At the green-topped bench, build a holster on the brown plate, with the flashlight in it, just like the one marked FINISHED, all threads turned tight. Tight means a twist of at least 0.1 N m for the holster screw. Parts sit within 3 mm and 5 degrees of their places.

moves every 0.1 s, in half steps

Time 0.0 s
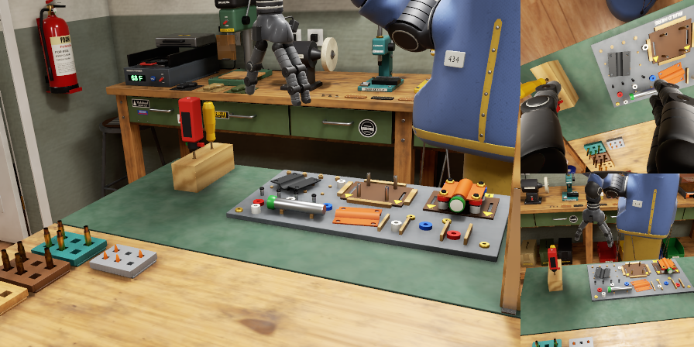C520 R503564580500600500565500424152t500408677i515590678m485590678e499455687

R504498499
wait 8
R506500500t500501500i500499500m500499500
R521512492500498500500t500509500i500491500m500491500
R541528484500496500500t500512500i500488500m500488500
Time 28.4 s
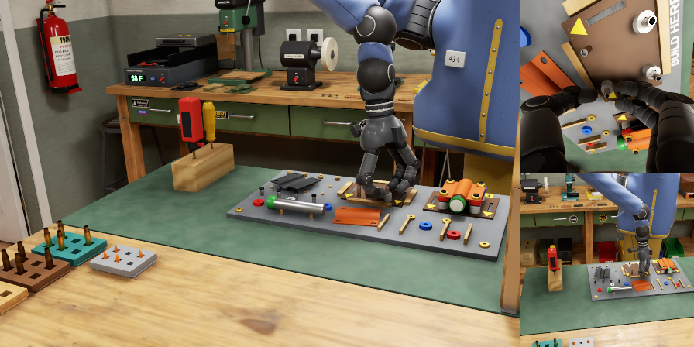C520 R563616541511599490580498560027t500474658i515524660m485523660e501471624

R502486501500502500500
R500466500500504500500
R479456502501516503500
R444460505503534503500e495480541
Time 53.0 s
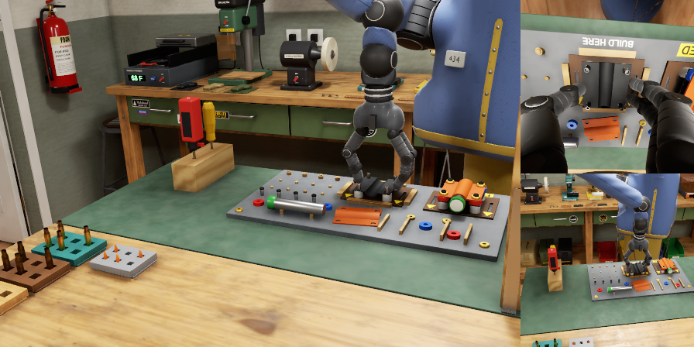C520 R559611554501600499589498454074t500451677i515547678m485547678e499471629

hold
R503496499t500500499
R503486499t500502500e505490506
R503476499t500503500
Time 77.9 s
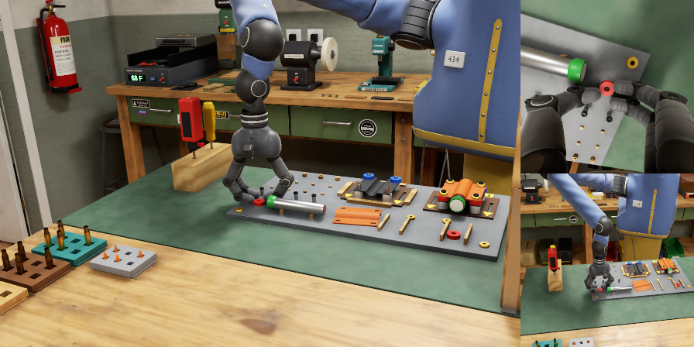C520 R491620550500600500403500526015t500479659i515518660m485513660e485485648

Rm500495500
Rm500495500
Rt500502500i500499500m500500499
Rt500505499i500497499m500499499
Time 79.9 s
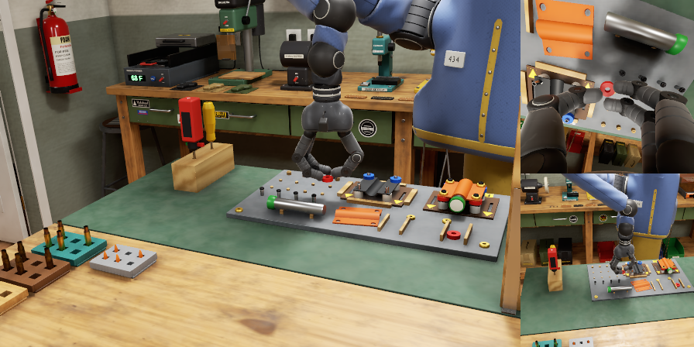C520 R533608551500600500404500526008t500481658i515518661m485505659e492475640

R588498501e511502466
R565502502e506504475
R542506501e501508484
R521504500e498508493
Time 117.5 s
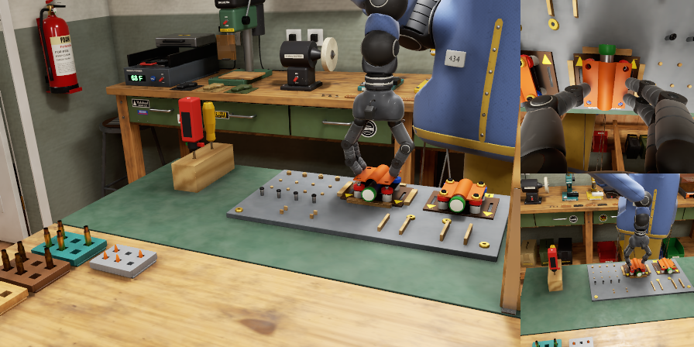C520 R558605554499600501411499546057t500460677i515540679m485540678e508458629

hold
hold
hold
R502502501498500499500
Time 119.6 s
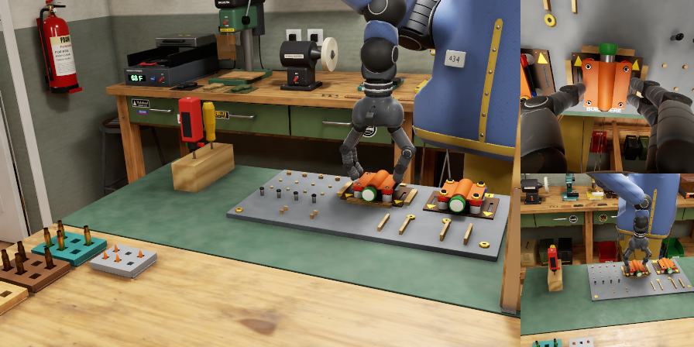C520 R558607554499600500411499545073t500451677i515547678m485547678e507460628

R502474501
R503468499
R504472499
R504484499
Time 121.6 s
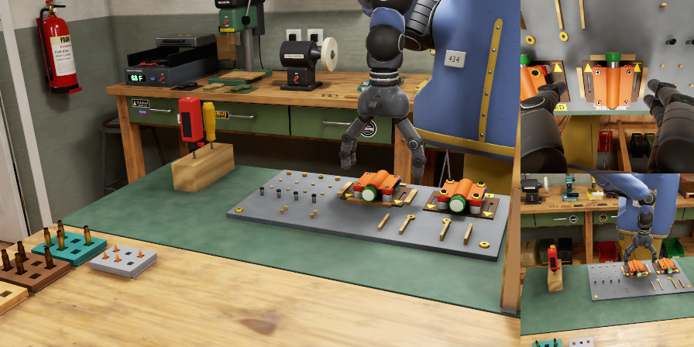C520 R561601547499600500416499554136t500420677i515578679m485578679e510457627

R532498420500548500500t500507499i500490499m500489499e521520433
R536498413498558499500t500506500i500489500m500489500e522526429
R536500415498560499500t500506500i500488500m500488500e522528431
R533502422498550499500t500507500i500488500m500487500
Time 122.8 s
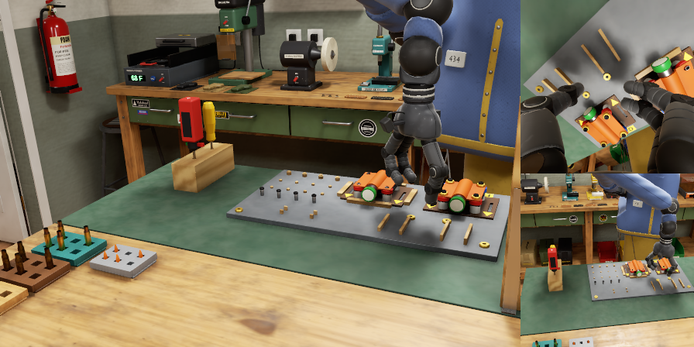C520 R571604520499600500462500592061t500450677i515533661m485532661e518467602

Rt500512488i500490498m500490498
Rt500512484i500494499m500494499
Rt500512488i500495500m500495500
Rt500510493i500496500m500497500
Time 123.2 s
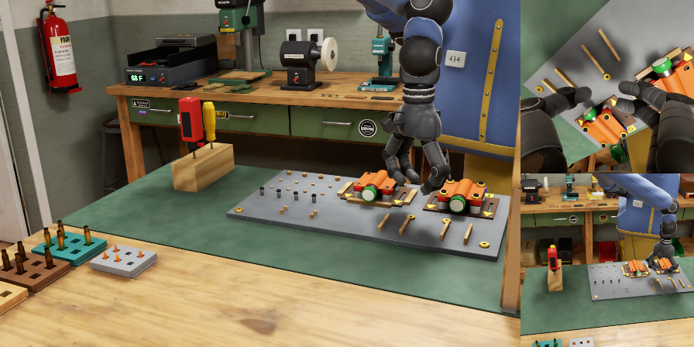C520 R571604520499600500462500592037t500466660i515525660m485525660e518467602

Rt500508498
Rt500506500
Rt500505500m500499500
Rt500503499i500499499
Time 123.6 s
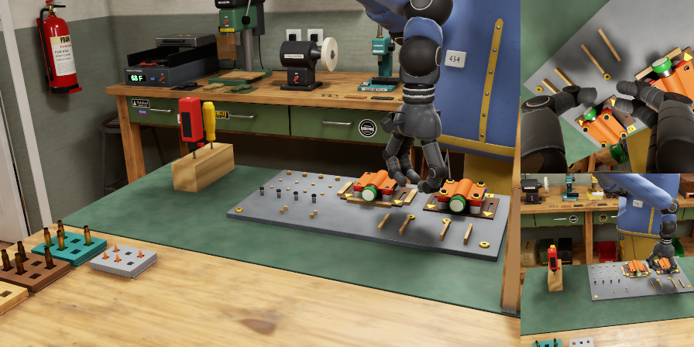C520 R571604520499600500462500592027t500474659i515523660m485523660e518467602

R503504499t500504498i500498499m500498499
R503524499t500500499i500499500m500499500
R504546499t500501499i500498499m500498499
R504558499503498499500t500500501i500501500m500501500
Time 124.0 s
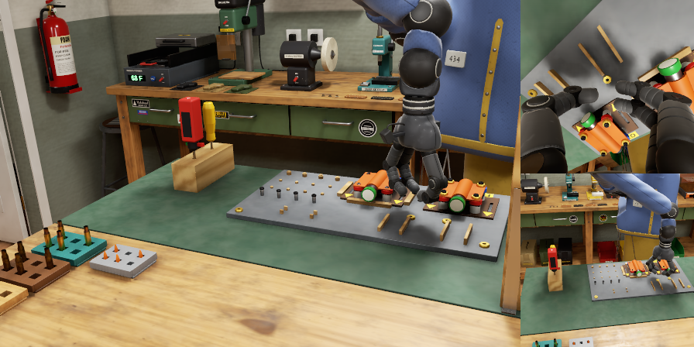C520 R571612520500600500462500592024t500475657i515521659m485521660e517471599

R503558499t500501501e495538475
R503544499i500501501
R502526501
R502512501
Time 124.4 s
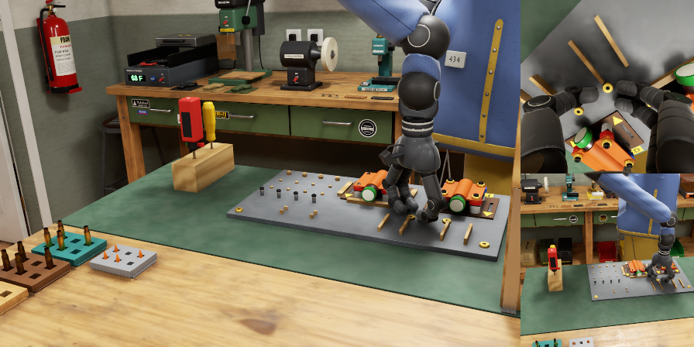C520 R571621520500600501461499592024t500476658i515522660m485523660e517477595

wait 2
Rt500501500i500499500
Rt500505500i500495500m500496500
hold
Rt500504500i500495500m500495500
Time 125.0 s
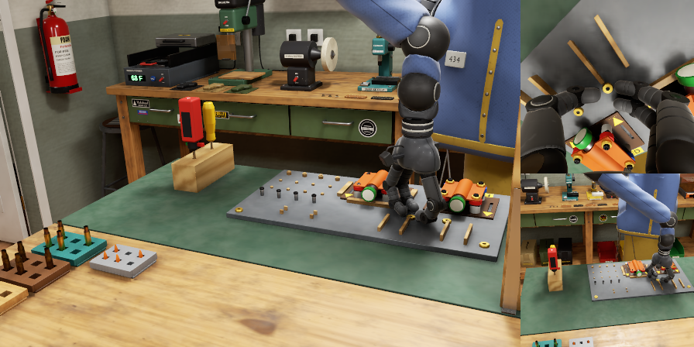C520 R571621520500600501461499592017t500480658i515519660m485520660e517478595

Rt500503500i500495500m500495500
Rt500503500i500495500m500496500
Rt500503500i500495500m500495500
Rt500499500i500499500m500495500
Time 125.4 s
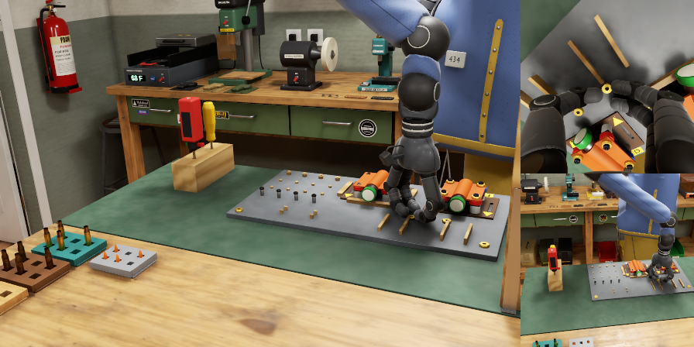C520 R571621520500600501461499592009t500483659i515514660m485515660e517478595

hold
Rm500495501
Rt500499500m500495500
Rt500501500i500499500m500499500
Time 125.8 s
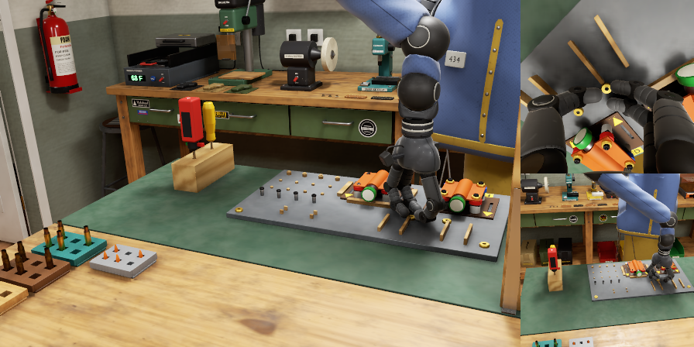C520 R571621520500600501461499592008t500481659i515514660m485509660e517478595

Rt500503499i500497499m500500499
Rt500505500i500495500m500498500
Rt500501500i500499500m500500501
Rt500502499i500498499m500499500
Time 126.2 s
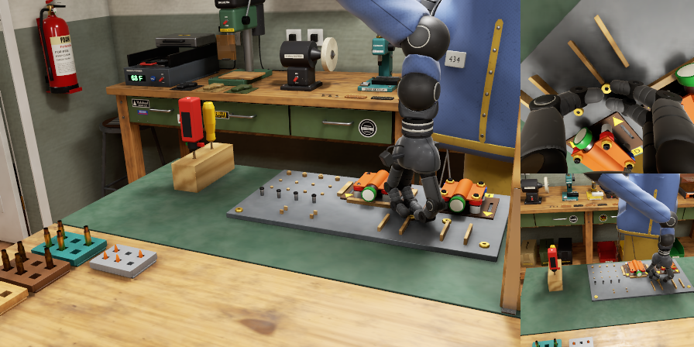C520 R571621520500600501461499592005t500483659i515513661m485508660e517478595

Rt500502498i500497497m500499499
R503488503500504500500t500504499i500496498m500498499
R503470505500508500500t500504499
R502456521499522502500
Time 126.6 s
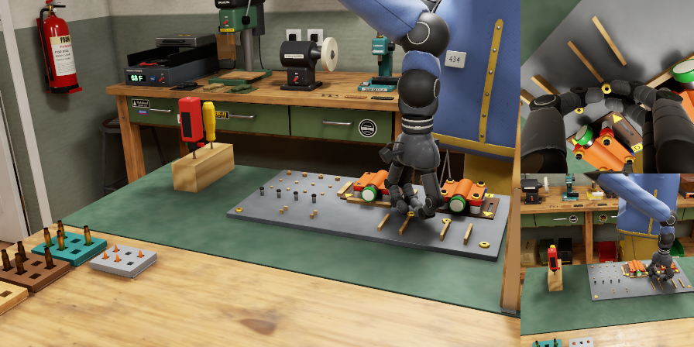C520 R571618520500600501464499593004t500483659i515514661m485507659e516476597

R502452547499542502500t500503498
R504460566498558499500e466488554
R504474575501566498500e462496555
R504486575501568498500e463504549
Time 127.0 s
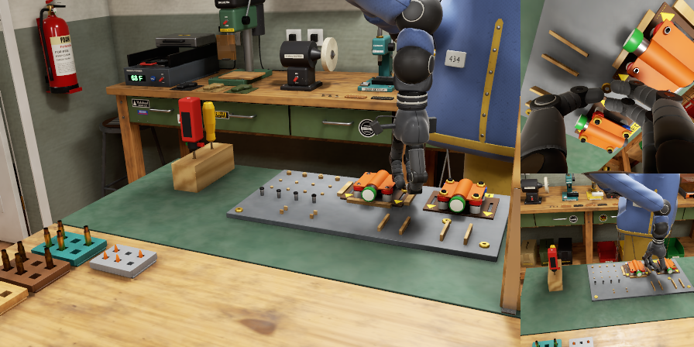C520 R571610533500600499504501600004t500484659i515514661m485506659e510473608

R504494573502568501500
R505496575502564501500
R504498579502558501500
R504502566502544501500
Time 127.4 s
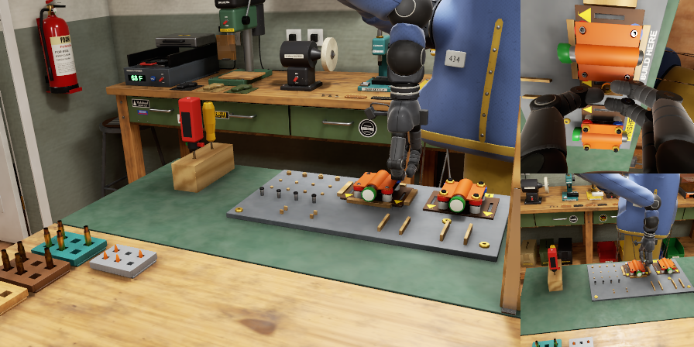C520 R571609550499600499550501587004t500484659i515514661m485506659e502474618

R504506545502526501500
R503504522503512499500e491504514
R504502508
R504498501500502500500
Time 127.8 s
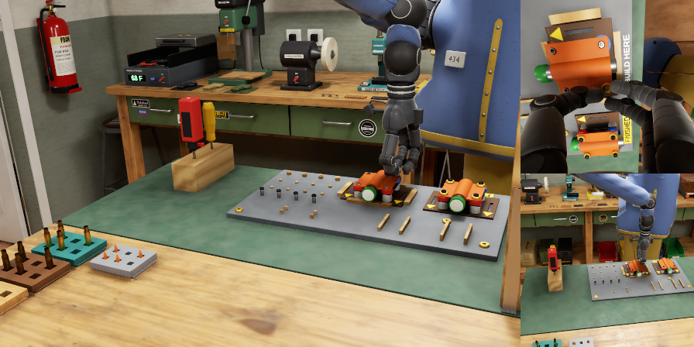C520 R572610557500600500561500579004t500484659i515514661m485506659e500475622

R503498499
hold
R503500499502498501500
R501504498
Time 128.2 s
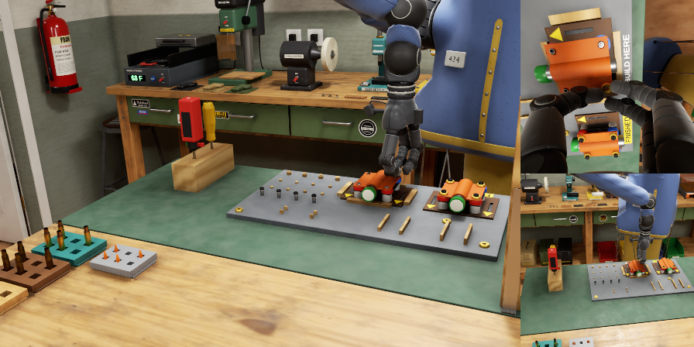C520 R572610557500600500561500579004t500484659i515514661m485506659e500475621

R501506498
hold
hold
Ri500495497
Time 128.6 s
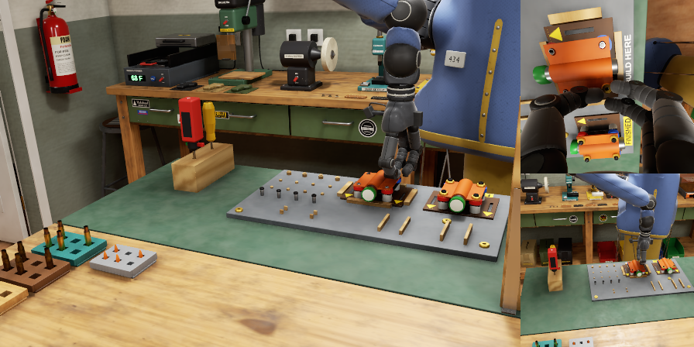C520 R571611557500600500561500579004t500484659i515514661m485506659e500475621

Rt500501500i500498499
Rt500499500i500501500
Rt500498500i500502500m500502500
Rt500497500i500504500m500504500
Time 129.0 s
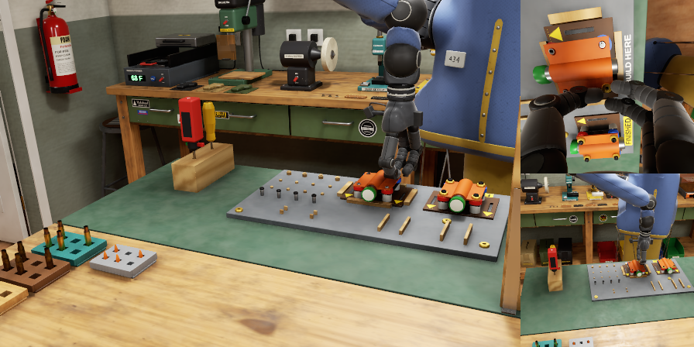C520 R571611557500600500561500579006t500482659i515515661m485507659e500475621

Rt500491500i500509500m500514501
Rt500494499i500508499m500514500
Ri500505499m500511500
hold
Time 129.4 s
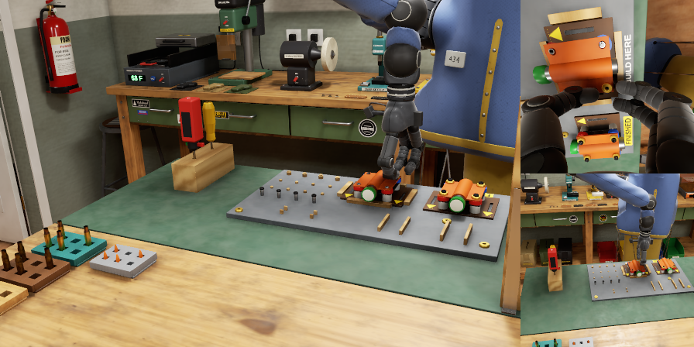C520 R571611557500600500561500579023t500476658i515523660m485521659e500475621

Rm500502501
hold
R505488497
R506474494
R514474469
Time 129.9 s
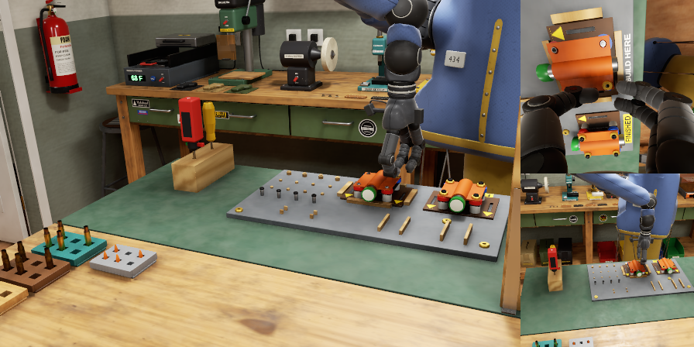C520 R572610556500600500561500579024t500476658i515523660m485522660e501474621

R524486436e527496454
R532496414e538502432
R534498406e539508431
R536498407e541512431
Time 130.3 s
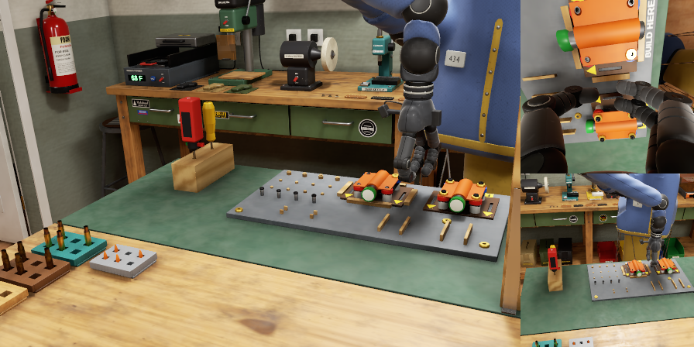C520 R577607539500600501561499579024t500476658i515523660m485522660e509474608

R535498408e542512434
R535498408e543512436
R534498408e548514435
R534498406e549514438
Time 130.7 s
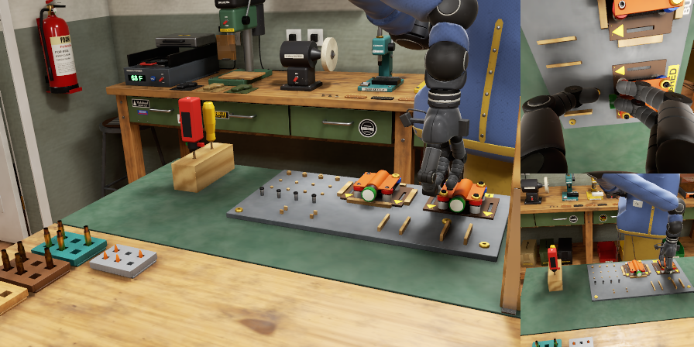C520 R584607518500600501561499579024t500476658i515523660m485522660e520476593

R534498406e553514439
R534498406
R535498408
R534502414
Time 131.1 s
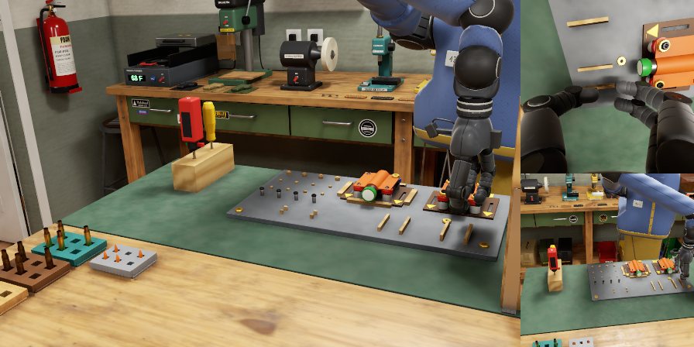C520 R592607497500600501561499580024t500476658i515523660m485522660e533479579

R529508423
R521516442
R513522466
R506516487
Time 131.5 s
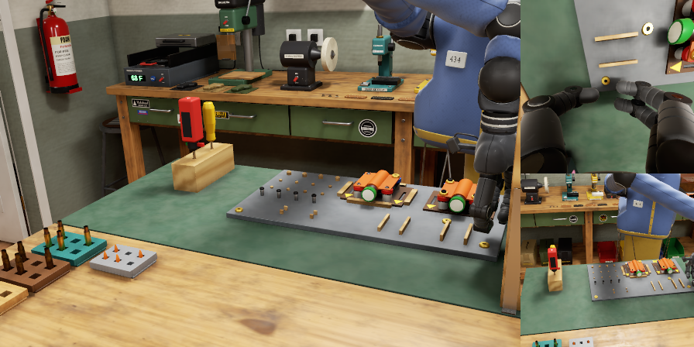C520 R597611484500600501561499579024t500476658i515523660m485522660e542484570

R501506496
hold
R501498503
hold
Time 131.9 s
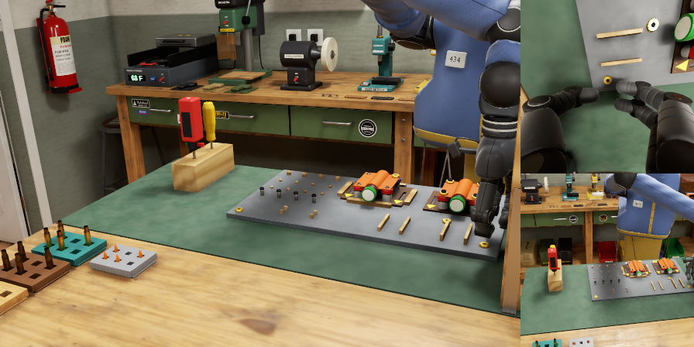C520 R597612483500600501561500579024t500476658i515523660m485522660e542485569

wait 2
R499498502
hold
R501498503
hold
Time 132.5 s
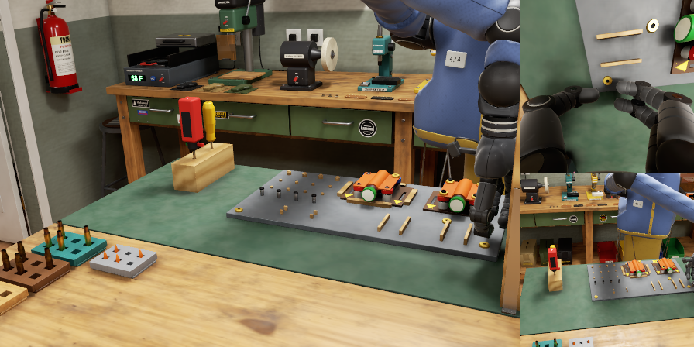C520 R596612484500600500561500579024t500476658i515523660m485522660e542485569

hold
R501512503e501506496
R501524503
R501530503
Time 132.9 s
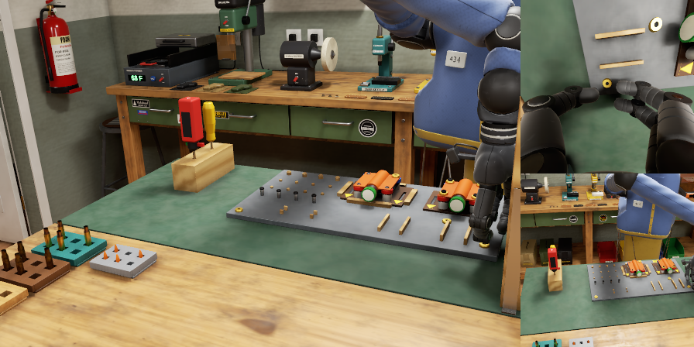C520 R596615484500600501561500579024t500476658i515523660m485522660e542486569

R502528501
R502522501
R501514503
R501506503
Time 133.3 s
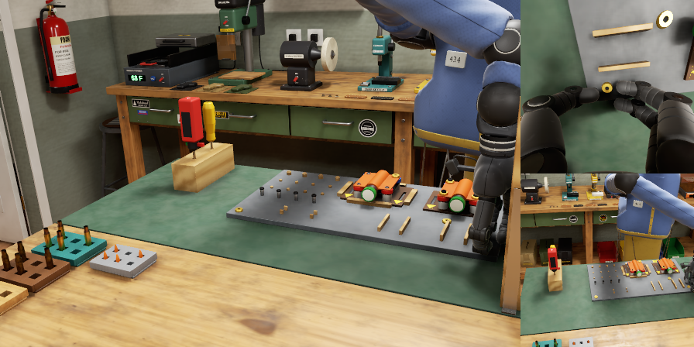C520 R596621484500600501561500579024t500476658i515523660m485522660e542489567

hold
hold
Rt500505501i500495500m500495500
hold
Rt500505500i500495500m500495500
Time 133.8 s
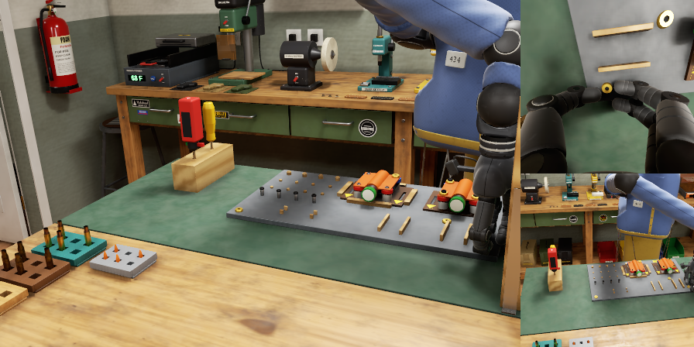C520 R596621484500600500561500579016t500480659i515519660m485518660e542489567

Rt500504500i500495500m500495500
Ri500495500m500495500
Rt500503500i500495500m500495500
Rt500504500i500495500m500494500
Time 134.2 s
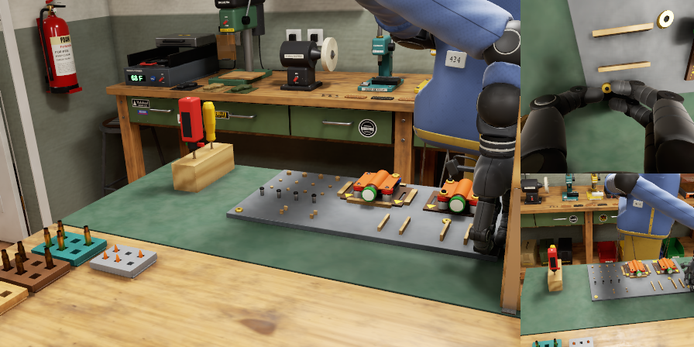C520 R596621484500600500561500579008t500483659i515514661m485513660e542489567

Rt500499499i500499499m500495499
Rm500495500
Rt500502498i500497498m500500499
R501496503t500504499i500497499m500500499
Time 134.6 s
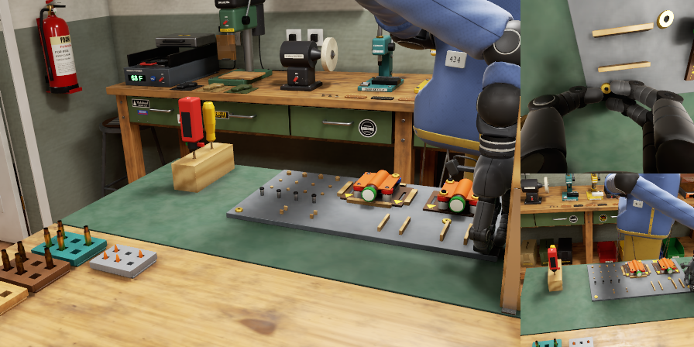C520 R596621484500600500561500579006t500483659i515514660m485509660e542489567

R501480503t500504499
R498464508i500496499
R484454531i500495498
R470452554500502500500
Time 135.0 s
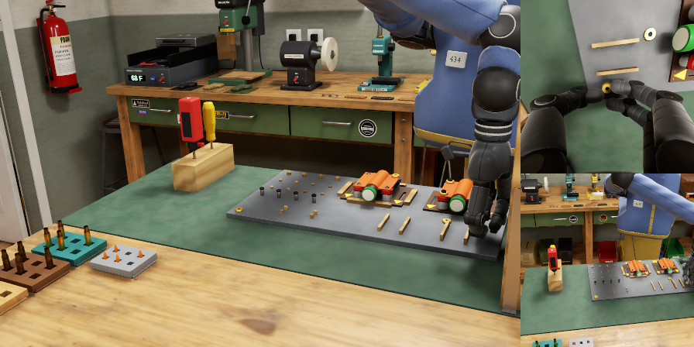C520 R594613488499600500561500579005t500484659i515514661m485509659e539485571

R458462573e443466560
R452478585500504500500e435474565
R451488589e433484567
R451494589503504499500e434492567
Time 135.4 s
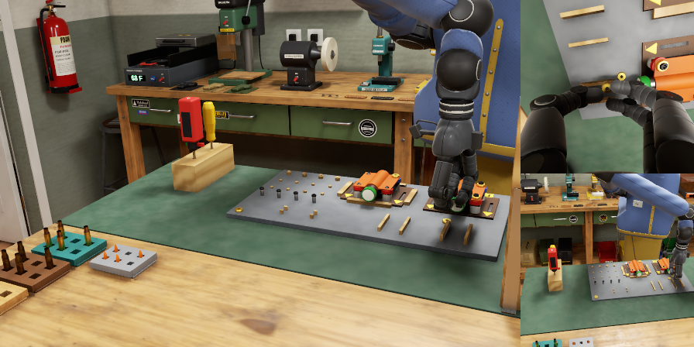C520 R583609507499600499563501578005t500484659i515514661m485509659e525479585

R451498587503504499500e436494568
R451500587e440494571
R451498589502504501500e443496572
R451498587e445498573
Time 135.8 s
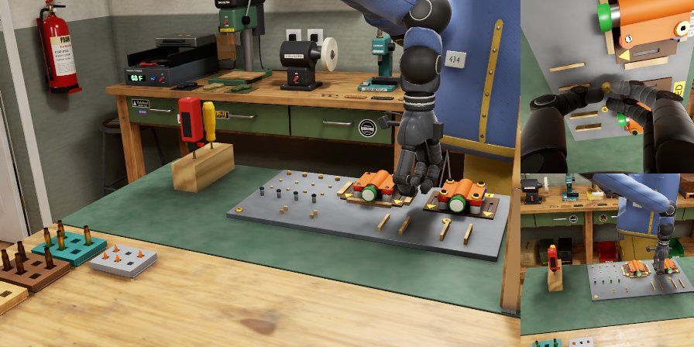C520 R571609526500600499565501576005t500484659i515514661m485509659e512477602

R456498578502502501500e453496569
R464500568502502501500e462498561
R474502548e471502543
R484504531e481506526
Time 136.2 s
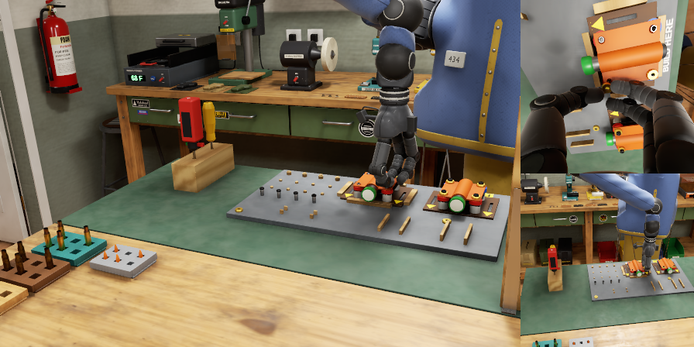C520 R563609540500600499566501575005t500484659i515514661m485509659e503476616

R494504513e491506510
hold
R504498499
hold
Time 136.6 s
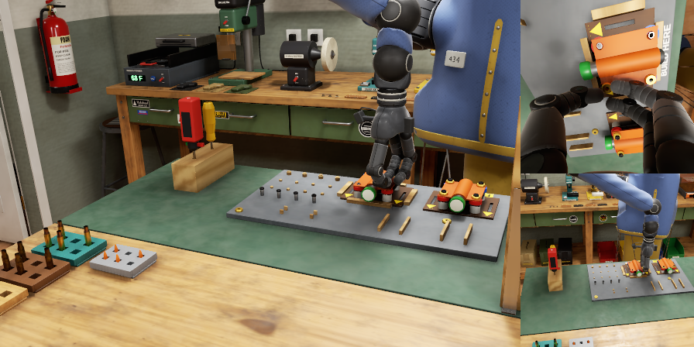C520 R563610541500600500566500575005t500484659i515514661m485509659e502476617

hold
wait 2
R505498497
hold
hold
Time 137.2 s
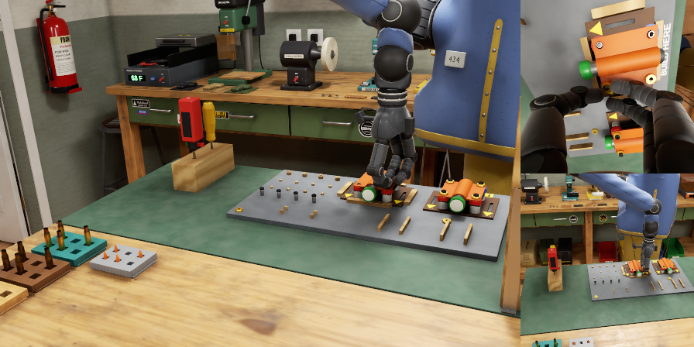C520 R563610540500600500566500575005t500484659i515514661m485509659e502476616

hold
R502502501
R502508501
hold
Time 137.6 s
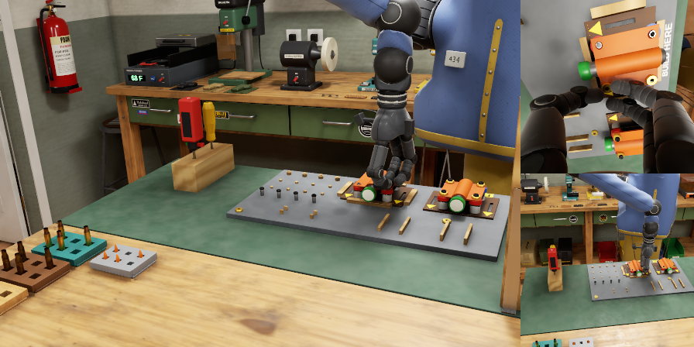C520 R563611541500600500566500575005t500484659i515514661m485509659e502477616

hold
R504498499500502500500
hold
R502498501500500500500
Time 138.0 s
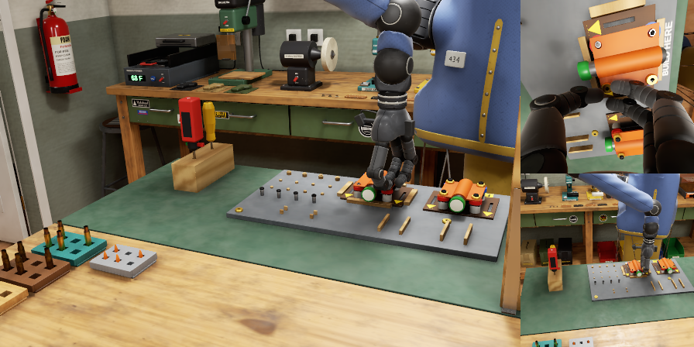C520 R563612541500600500567500575005t500484659i515514661m485509659e502477616

Rt500502499i500496497
Rt500501500i500499499
Rt500499500i500501500m500501500
Rt500498500i500503500m500503500
